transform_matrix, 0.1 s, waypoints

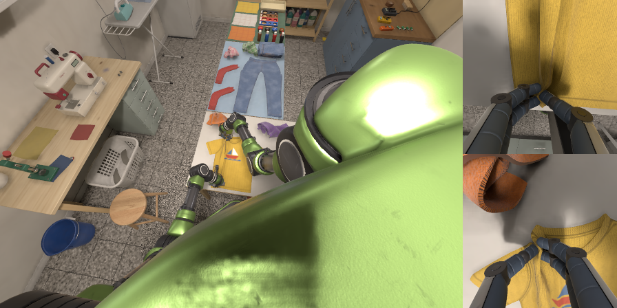R 551 -316 838, 0 -1 -100, -69 -73 0, 0, tips 0 -10 145, 12 4 146, -12 4 147. L 309 -86 838, 0 -1 -100, -69 -73 0, 0, tips 0 7 145, 12 -6 146, -12 -5 146. Base. Head -34 66. Camera 81 -34 1788, 33 -23 -91, -57 -82 0
right matrix: 0.725 -0.688 0.001 0.551 -0.688 -0.725 -0.006 -0.316 0.005 0.004 -1.000 0.838; gripper: 0.000; thumb: 0.000 -0.010 0.145; index: 0.012 0.004 0.146; middle: -0.012 0.004 0.147
left matrix: 0.726 -0.688 0.003 0.309 -0.688 -0.726 -0.007 -0.086 0.007 0.003 -1.000 0.838; gripper: 0.000; thumb: 0.000 0.007 0.145; index: 0.012 -0.006 0.146; middle: -0.012 -0.005 0.146
base: 0.000 0.000 0.000
head: -0.602 1.152

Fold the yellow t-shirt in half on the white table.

right matrix: 0.725 -0.689 -0.002 0.550 -0.689 -0.725 -0.005 -0.315 0.002 0.005 -1.000 0.835; thumb: 0.000 0.016 0.130; index: 0.012 -0.017 0.135; middle: -0.012 -0.017 0.135
left matrix: 0.725 -0.689 -0.001 0.308 -0.689 -0.725 -0.003 -0.085 0.002 0.003 -1.000 0.834; gripper: 0.001; thumb: 0.000 -0.018 0.130; index: 0.012 0.015 0.136; middle: -0.012 0.014 0.135
base: 0.000 0.000 -0.001
head: -0.591 1.149
